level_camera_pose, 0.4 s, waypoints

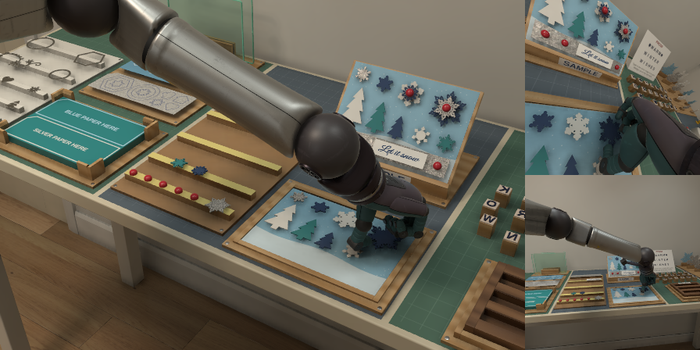R 164 642 739, 1 100 1, 88 -1 47, 31, tips 16 14 107, 16 78 107, 6 43 74, -10 40 66, -21 39 59. Base. Camera 644, -1 58 81, 100 2 0
R541660435501600501588499547031t500500500i500500500m500500500r500500500l500500500 B500500500

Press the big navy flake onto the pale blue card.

R534660431497600498588504547030t500501500
